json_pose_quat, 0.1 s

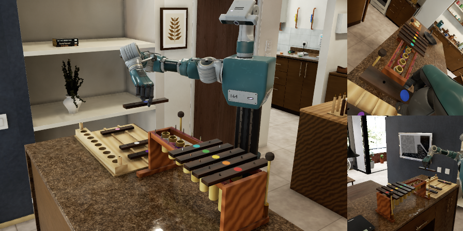R 400 -303 273, 1 1 -100, 48 88 1, 15, tips 15 26 124, 15 67 125, 7 45 63, -10 42 56, -22 42 51. Base. Camera 1519 431 663, -83 -45 -32, -48 88 1
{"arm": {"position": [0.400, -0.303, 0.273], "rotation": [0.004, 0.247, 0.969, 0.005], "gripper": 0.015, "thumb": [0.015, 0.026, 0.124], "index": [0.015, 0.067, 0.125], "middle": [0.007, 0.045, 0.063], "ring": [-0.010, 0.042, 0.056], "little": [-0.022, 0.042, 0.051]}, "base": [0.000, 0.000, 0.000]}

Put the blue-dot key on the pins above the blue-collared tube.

{"arm": {"position": [0.429, -0.247, 0.277], "rotation": [0.004, 0.247, 0.969, 0.007], "gripper": 0.000, "thumb": [0.016, 0.042, 0.120], "index": [0.018, 0.050, 0.120], "ring": [-0.010, 0.043, 0.056], "little": [-0.021, 0.042, 0.051]}}
